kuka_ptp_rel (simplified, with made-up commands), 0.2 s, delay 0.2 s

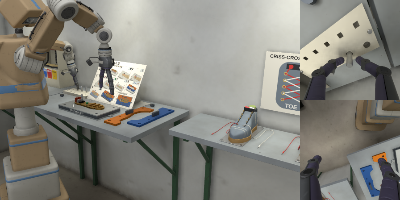R joints -20 144 28 120 -56 39 66, 327 -343 255, 0 0 -100, 0 100 0, 126, tips 0 -74 146, 0 74 147. L joints 97 60 -120 52 -59 19 -8, 440 603 50, 21 -2 -98, 10 99 0, 25, tips 0 21 146, 0 -21 147. Torso joints 530. Base. Camera -139 -1639 593, 45 85 -28, 88 -47 0

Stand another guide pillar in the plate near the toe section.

L: GRIP(16.1)
L: SET_thumb({thumb_x 0.0, thumb_y -2.0, thumb_z 0.0})
L: SET_index({index_x 0.0, index_y 2.5, index_z 0.0})
